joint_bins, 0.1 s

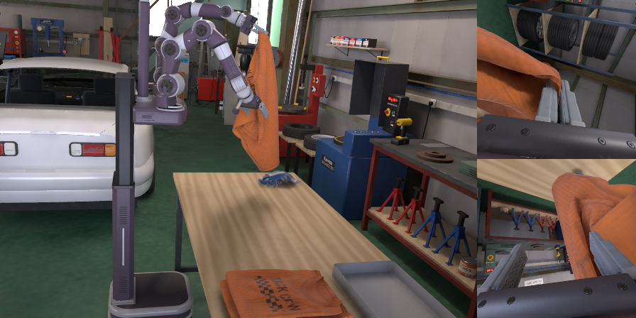R joints 25 3 42 104 82 44 -137, 470 -211 1300, 56 50 -67, -67 74 -1, 94. L joints -23 -2 6 86 1 24 -91, 535 -16 1667, 83 -36 -42, 38 -16 91, 7. Torso joints 992. Base. Camera -106 -2235 1654, 23 93 -27, 97 -22 7

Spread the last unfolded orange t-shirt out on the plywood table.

125 128 125 128 124 129 132 241 128 128 128 128 128 128 128 13 128 128 128 128
